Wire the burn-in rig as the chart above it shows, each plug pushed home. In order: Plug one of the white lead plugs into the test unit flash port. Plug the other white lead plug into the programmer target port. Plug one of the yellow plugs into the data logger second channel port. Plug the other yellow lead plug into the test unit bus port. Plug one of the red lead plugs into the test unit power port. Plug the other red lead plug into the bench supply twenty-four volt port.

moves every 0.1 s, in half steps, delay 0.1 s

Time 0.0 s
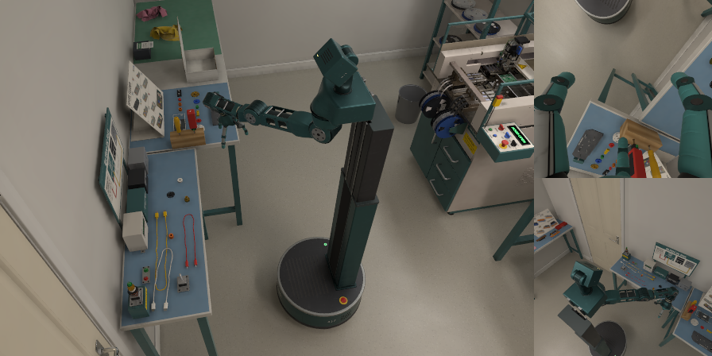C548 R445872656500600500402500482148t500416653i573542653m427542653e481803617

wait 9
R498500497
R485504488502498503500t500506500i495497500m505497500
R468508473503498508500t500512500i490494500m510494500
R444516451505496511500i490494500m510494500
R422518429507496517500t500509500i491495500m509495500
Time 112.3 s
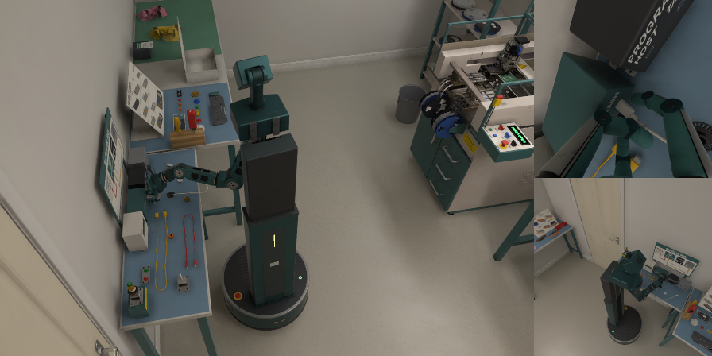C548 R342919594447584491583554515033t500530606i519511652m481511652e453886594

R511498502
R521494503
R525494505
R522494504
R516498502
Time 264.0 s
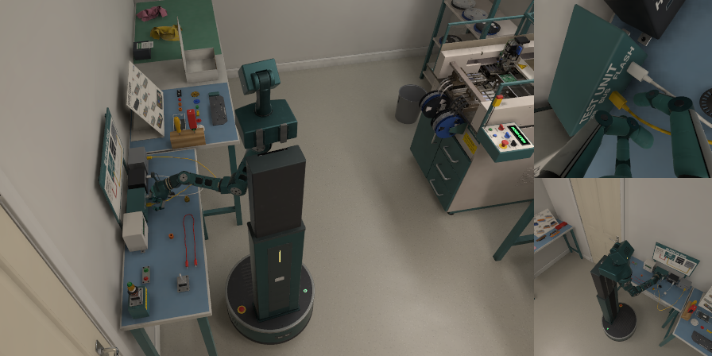C548 R348918582444582489581557516037t500530606i522513649m478513649e459875577

Ri497498503m503498503
Rt500500501
hold
hold
R510478501
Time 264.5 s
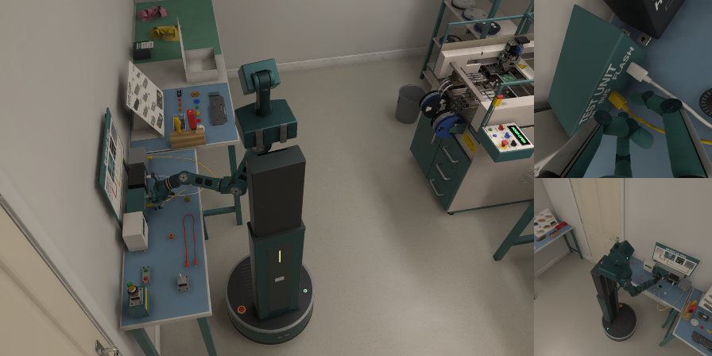C548 R348918582444582489581557516033t500530607i519511652m481511652e459875577

R522460497500496500500
R547456473505482497500
R569466445511464491500i499500500
R581478420515448490500
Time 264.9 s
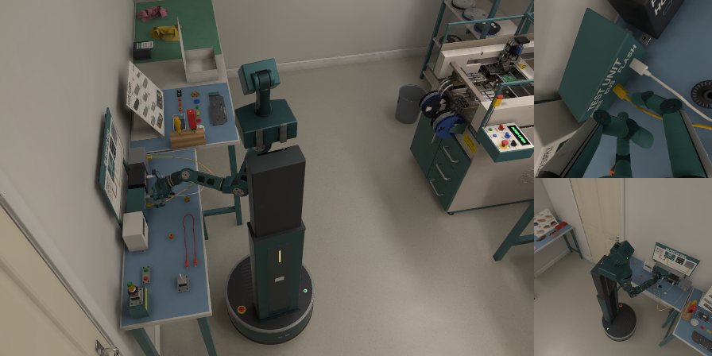C548 R355911579446583487580555524033t500530607i519511652m481511652e466877575

R583490409518438491500
R582498407516432492500
R579500409514430493500
R577500413514430496500
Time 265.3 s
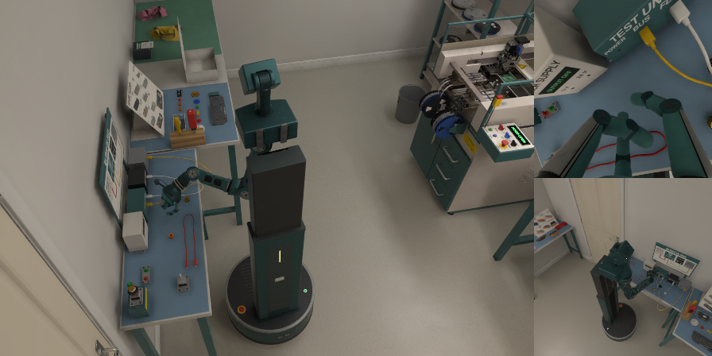C548 R373909560460588477564545562032t500530607i519511652m481511652e471878573

R573500415512428497500
R568498419509428499500
R565498421507428500500
R561498426506430501500
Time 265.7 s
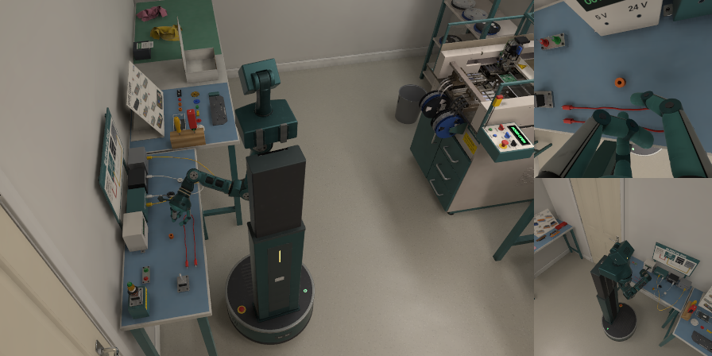C548 R388909543475591468526538589032t500530607i519511652m481511652e471878571

R559498430506432501500
R549498441503442501500
R538500456500454500500
R521500474499474498500
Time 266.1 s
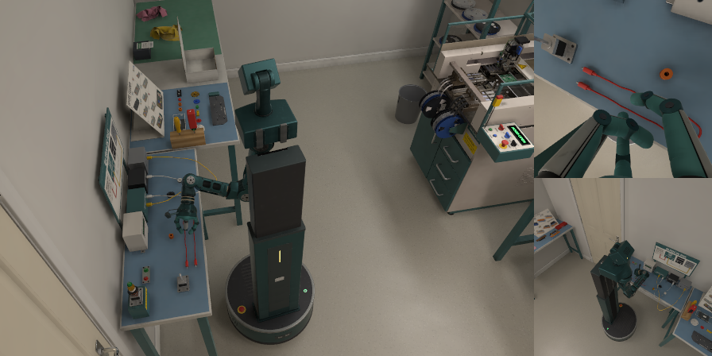C548 R400909530489593464484534593032t500530607i519511652m481511652e467878569

hold
hold
hold
B496500500
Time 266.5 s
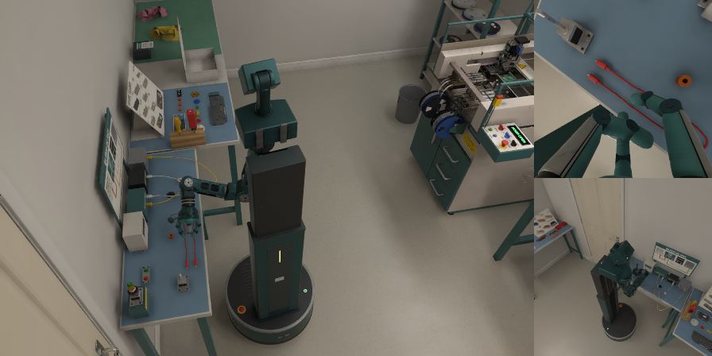C548 R402909528492592463478535591032t500530607i519511652m481511652e467878569

B484500500
B467500500
B454500501
B449500501
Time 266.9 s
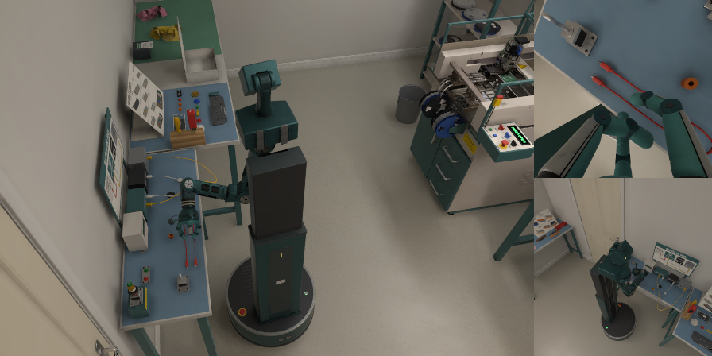C548 R404909521492592462478536591032t500530607i519511652m481511652e470878558

B454500501
B466500501
B484500500
hold
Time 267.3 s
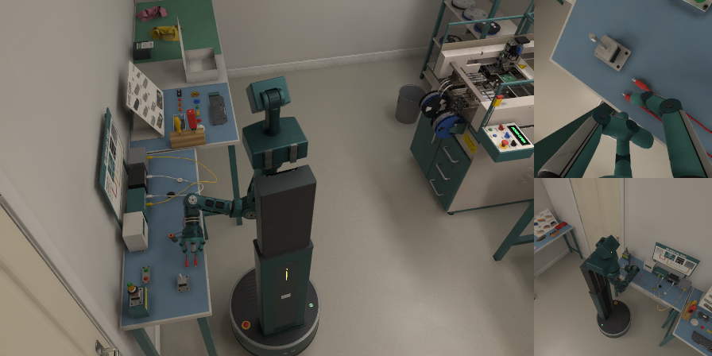C548 R410909501492593464478534591032t500530607i519511652m481511652e474878544

hold
hold
hold
hold
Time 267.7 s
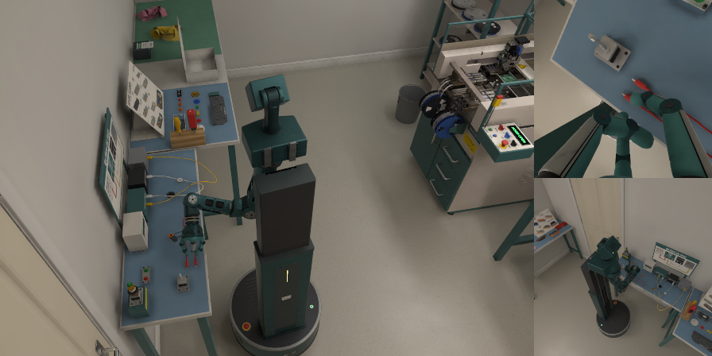C548 R409909504492592462478535591032t500530607i519511652m481511652e474878544

hold
hold
hold
R498508501499502488500
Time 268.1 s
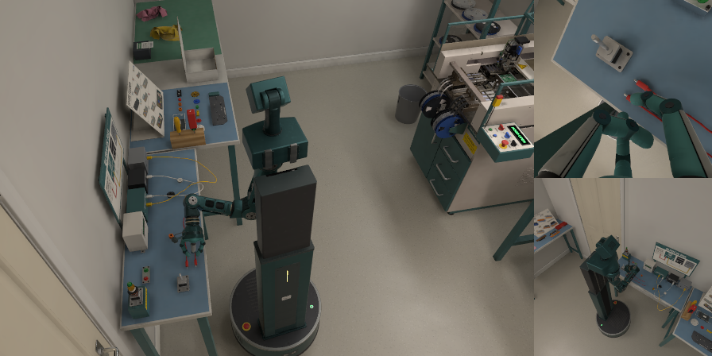C548 R410909503492592463478535591032t500530607i519511652m481511652e474878544

R497520499500504478500
R496528498500506478500
R497534499501504483500
R498536501501502490500
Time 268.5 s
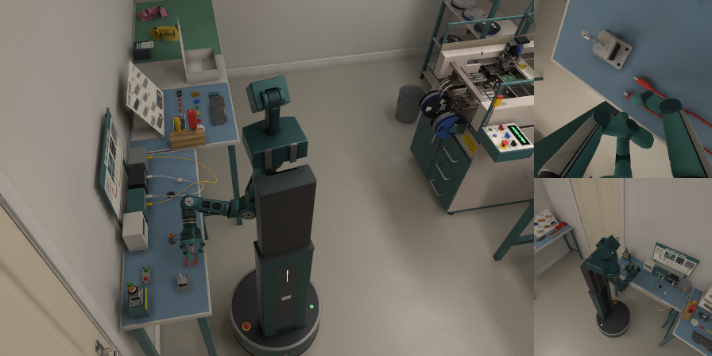C548 R409913503503593463485537592032t500530607i519511652m481511652e470876544

R499534503
R501520502
hold
hold
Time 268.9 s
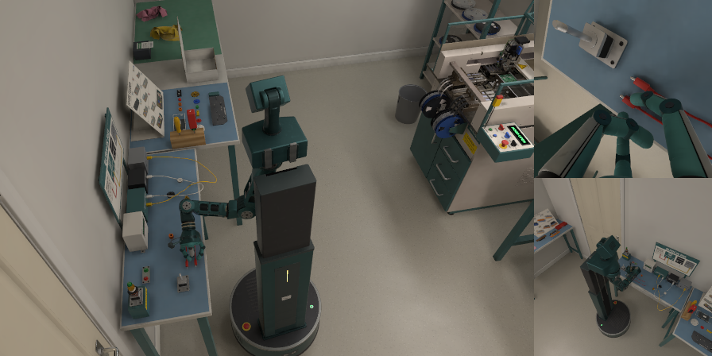C548 R409919503506593463487538592032t500530607i519511652m481511652e470876544

hold
R500500500
hold
hold
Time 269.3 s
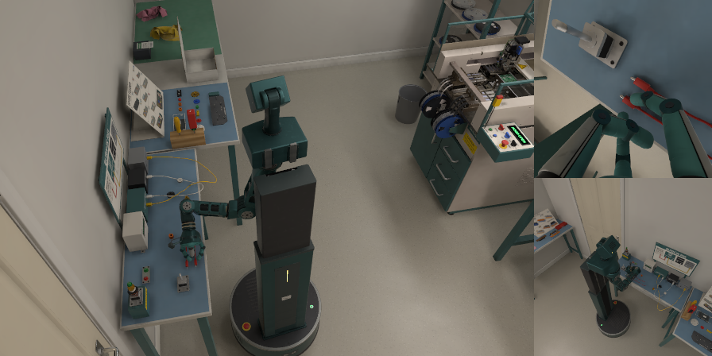C548 R409919503505593463487537592032t500530607i519511652m481511652e470876544

hold
hold
R499500498
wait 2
R502500499
hold
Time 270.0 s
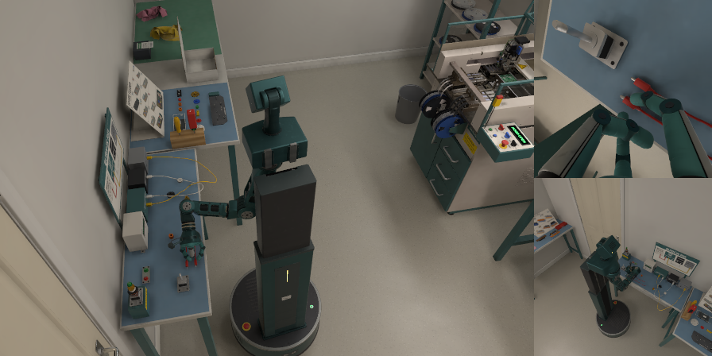C548 R409919503505593463487537592032t500530607i519511652m481511652e470876544

R500502500
R498512501500496500500
R497522499500492500500
R496526501
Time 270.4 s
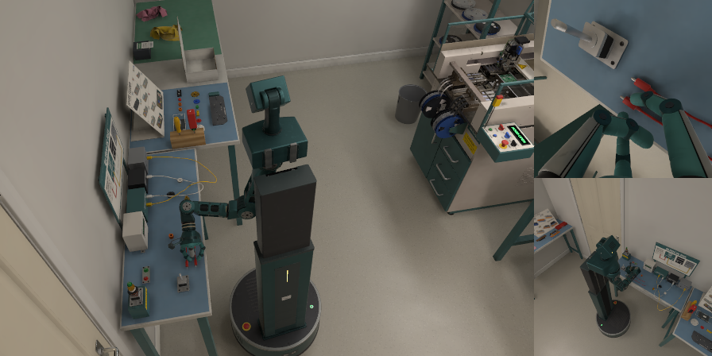C548 R409920503506593463485537591032t500530607i519511652m481511652e469876544

R492522498
R483514497
R475506495
R471502496i504502502
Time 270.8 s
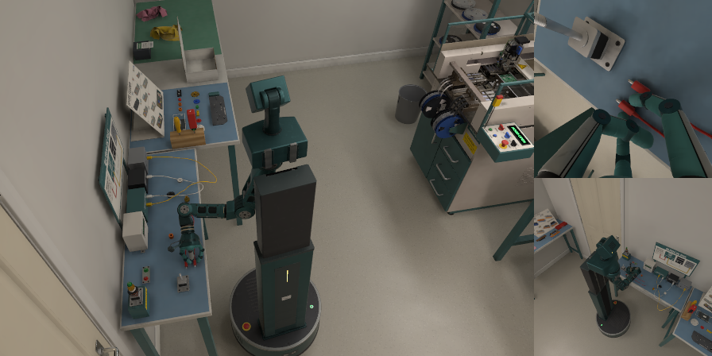C548 R407924502507593463483538591031t500530607i517510651m481511652e465875544

R468500495i506503503
R471500496i507504504
R473498496i508505503
R484486498
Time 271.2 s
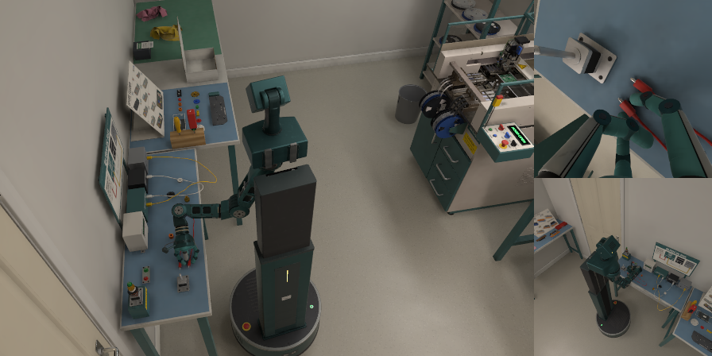C548 R401924501507593463483537591033t500530607i519511654m481511652e459872543

R494476499i505503500
R502478499i498499498
Ri495497498
Ri495497498
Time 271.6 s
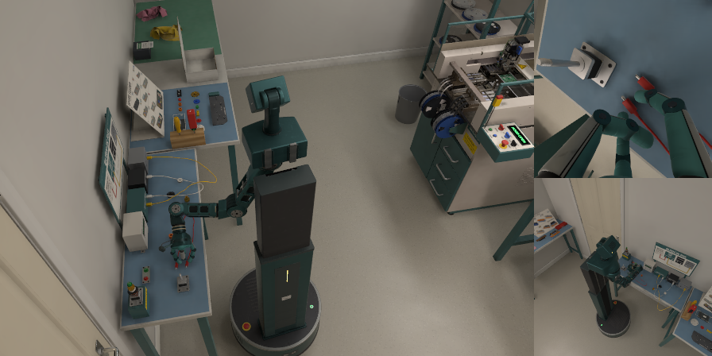C548 R400920501507593463483537591036t500530607i524514654m481511652e459872543

Ri496498499
hold
hold
R488502501493500500500t500477519i502501485m498501485
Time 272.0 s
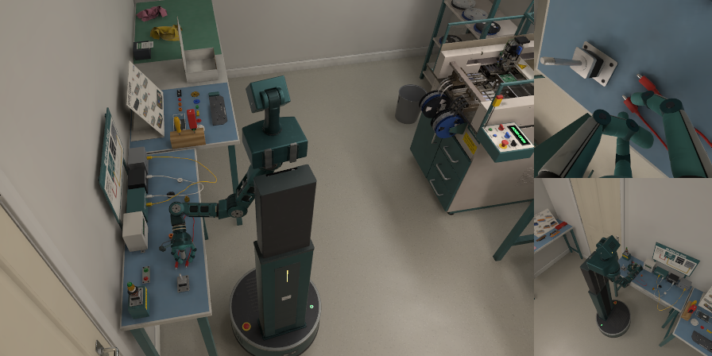C548 R400920501507593463483537591033t500530607i519511652m481511652e459872543

R478504500487502499500t500451529i502501485
R467504500482506498500i502501487m498501487
R461506499479506497500t500470513i502501495
R464506500481506496500t500486503
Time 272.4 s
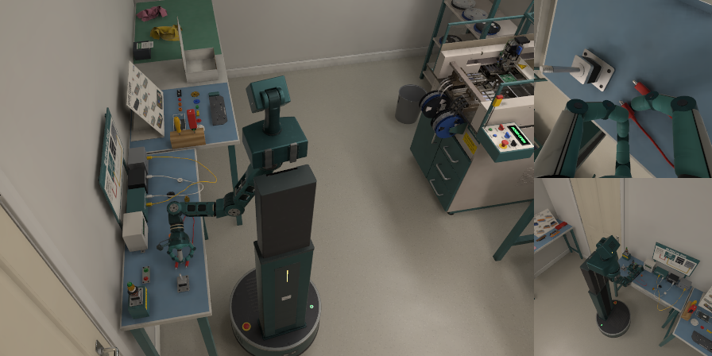C548 R395921501507589454486547587023t500486635i520511638m480511638e452869545

R473504499484506498500
R482504498490506499500t500496500
R487502499494506499500
hold
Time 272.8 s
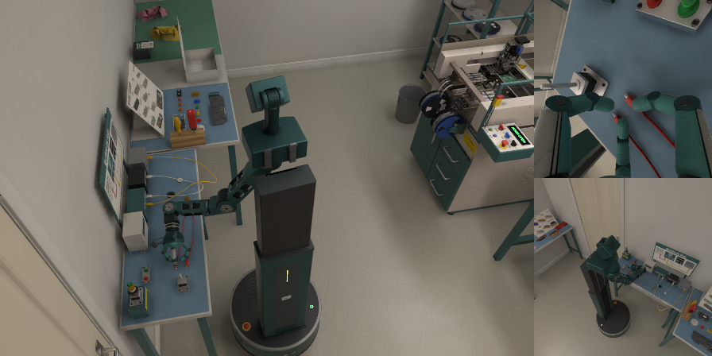C548 R389922500506583445490555583030t500477636i520512637m480512637e447866546

R498500501
hold
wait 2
R500510500498506501500
R498520501498514501500
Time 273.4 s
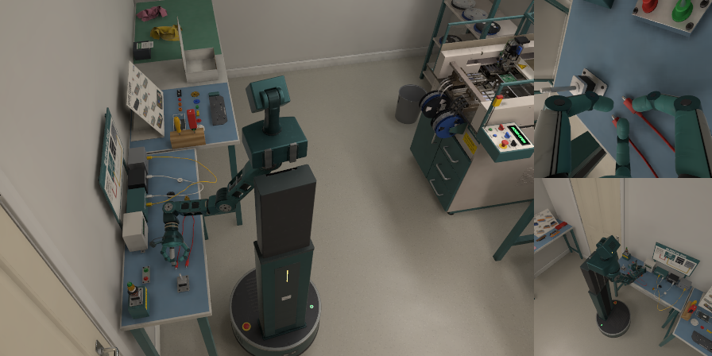C548 R389922500506583445492556583030t500476636i520512637m480512637e448866546

R501524502
R500520500500506500500
R500516500
R500514500
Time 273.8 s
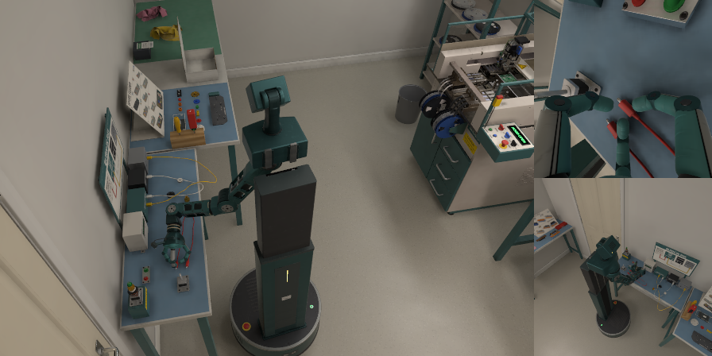C548 R389927500502583444497556583030t500476636i520512637m480512637e449867546

hold
hold
Rt500503500i498499500m502499500
Rt500505500i496498500m504498500
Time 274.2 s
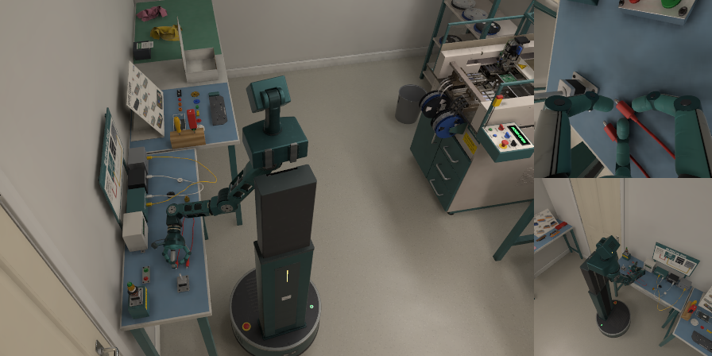C548 R389927500502583444497556583030t500477636i520512636m480511637e449867546

Rt500505500
Rt500504500i496498500m504498500
Rt500503500i496498500m504498500
Rt500503500i496498500m504498500
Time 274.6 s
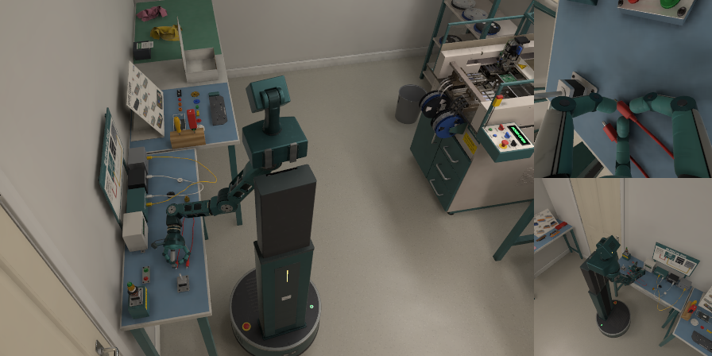C548 R388927501502583444497556583020t500482636i516509636m484509636e449867546

Rt500504500i496498500m504498500
Rt500504500i496498500m504498500
Rt500504500i501500500m499500500
Rt500504500
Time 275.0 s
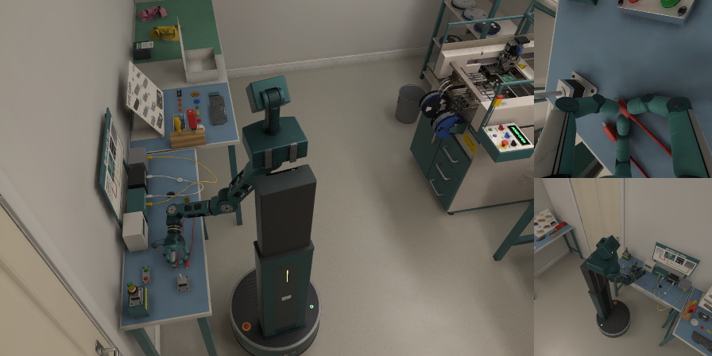C548 R388927501502583444497556583013t500487636i513508637m487508637e449867546

Rt500504500m500500499
Rt500504500
Rt500502498i495497497m505497497
R500504500
Rt500502498m505497497
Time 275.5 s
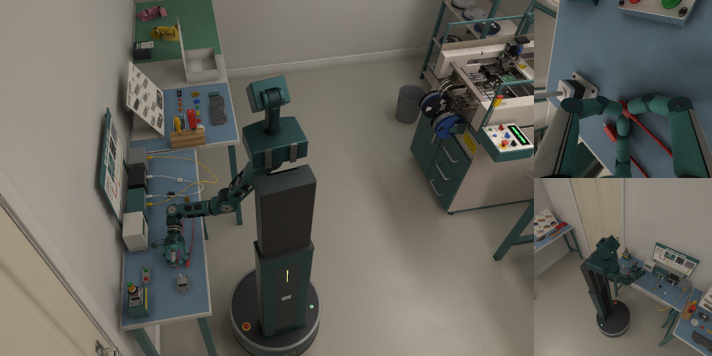C548 R388927500502583444497556583010t500491636i514508636m487508636e449867546

Ri494497497m506497497
Rt500502499i494496496m506496496
Ri493496496m507496496
Rt500502499i492495495m508496495
Ri491495494m509495494
hold
Rt500501500i490494493m510494493
Ri489494492m511494492
Rt500502500i488494492m512494492
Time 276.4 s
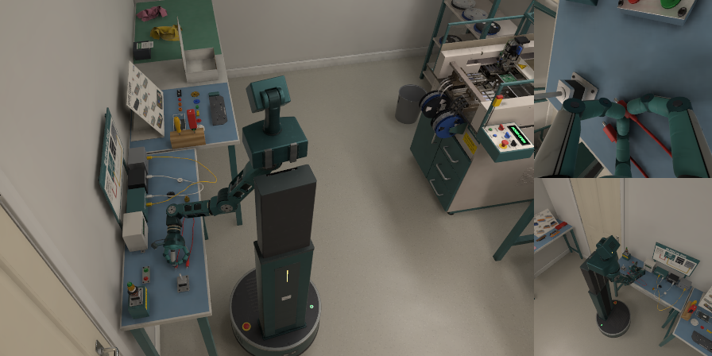C548 R388927500502583444497556583007t500495632i513508636m487508636e449867546

Rt500502499i488493491m512493491
Ri487493490m513493490
Ri486493490m514493490
Rt500502499i485492489m515492489
Ri484492488m515492488
Ri484492487m516492487
Ri483492486m517492486
Rt500502500i482491486m518491486
Ri482491485m518491485
Ri481491484m519491484
Rt500503499i480491483m520491483
Ri480490482m520490482
Ri479490482m521490482
Ri478490481m522490481
Ri478490480m522490480
Ri477490479m523490479
Rt500502500i476489478m524489478
Ri476489477m524489477
Rt500502500i475489476m525489476
Ri474489475m525489475
Rt500502500i474489474m526489474
